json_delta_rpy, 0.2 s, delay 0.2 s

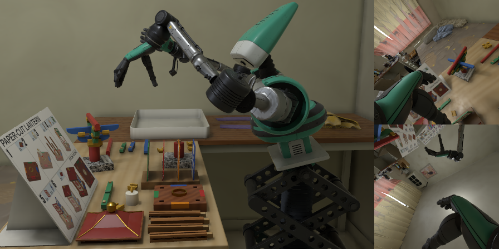R 606 -213 472, 94 12 33, -19 96 19, 96, tips 15 -12 123, 21 106 124, 4 106 125, -13 107 122, -28 104 102. L 554 231 336, 0 0 -100, -100 0 0, 96, tips 15 12 123, 21 -106 124, 4 -106 125, -13 -107 122, -28 -104 102. Base. Camera 302 1571 498, 6 -97 -22, -100 -7 0

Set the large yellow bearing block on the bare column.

{"right": {"position": {"x": -0.6, "y": 15.1, "z": -9.6}, "rotation": {"roll": 7.4, "pitch": 14.2, "yaw": -1.0}}}
